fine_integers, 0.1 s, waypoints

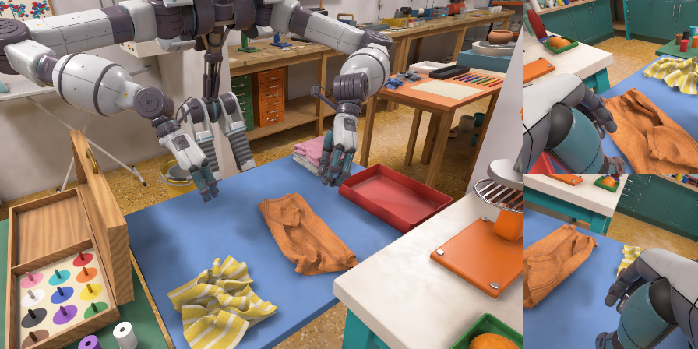R 601 -359 113, 3 22 -98, 99 -11 1, 40, tips 21 27 153, 30 88 154, 6 88 154. L 760 -75 125, -12 -36 -93, -91 42 -5, 38, tips 21 -29 153, 30 -87 155, 6 -87 155. Base. Camera 1302 -621 585, -73 46 -51, 55 83 -5
60101,-35930,11350,-22250,-19925,-2573,4011,2126,2749,15337,2987,8793,15434,582,8805,15439,75960,-7505,12546,15081,-23841,3508,3767,2094,-2883,15336,2955,-8676,15482,568,-8704,15469,0,0,0

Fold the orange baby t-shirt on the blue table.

60102,-35919,11366,-22223,-20017,-2545,4012,2136,2625,15336,2985,8849,15435,585,8860,15441,72686,-6500,12529,15023,-24081,3303,3704,2116,-2943,15336,2949,-8587,15477,574,-8616,15461,-61,-1,0
